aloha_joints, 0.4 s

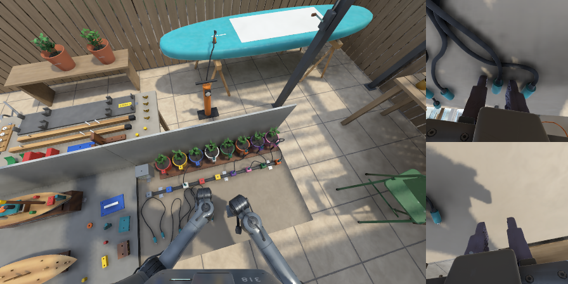R joints -26 10 -28 109 -2 -92 22, 182 -117 84, -19 -3 -98, 17 -99 0, 30. L joints -11 -5 -36 76 44 -97 -11, 163 51 17, -50 3 -87, -5 -100 0, 30. Torso joints 624. Base. Head 0 66. Camera 220 0 954, 41 0 -91, 0 -100 0
[-0.198, -0.092, -0.620, 1.329, 0.772, -1.701, -0.198, 0.32, -0.452, 0.177, -0.490, 1.904, -0.037, -1.605, 0.384, 0.32, 0.624, 0.000, 0.000, 0.000, -0.001, 1.150]

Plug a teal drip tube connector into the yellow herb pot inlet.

[-0.199, -0.094, -0.617, 1.328, 0.770, -1.693, -0.200, 0.00, -0.452, 0.176, -0.488, 1.904, -0.037, -1.605, 0.384, 0.32, 0.623, 0.000, 0.000, 0.000, -0.001, 1.150]
